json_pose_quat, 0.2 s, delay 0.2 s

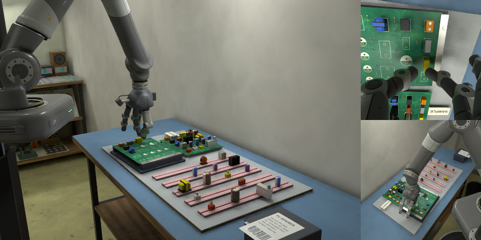R 342 346 888, -4 6 -100, -60 80 7, 12, tips 0 -17 174, 30 95 176, 0 18 177, -30 95 176. Base. Camera 580 -985 1301, -6 96 -27, 100 5 -3
{"arm": {"position": [0.342, 0.346, 0.888], "rotation": [0.012, 0.318, -0.947, -0.034], "gripper": 0.012, "thumb": [0.000, -0.017, 0.174], "index": [0.030, 0.095, 0.176], "middle": [0.000, 0.018, 0.177], "ring": [-0.030, 0.095, 0.176]}, "base": [0.000, 0.000, 0.000]}

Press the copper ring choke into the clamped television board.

{"arm": {"position": [0.417, 0.297, 0.899], "rotation": [0.012, 0.307, -0.951, -0.035], "gripper": 0.017, "thumb": [0.000, -0.020, 0.175], "index": [0.030, 0.122, 0.159], "middle": [0.000, 0.019, 0.178], "ring": [-0.030, 0.122, 0.159]}}
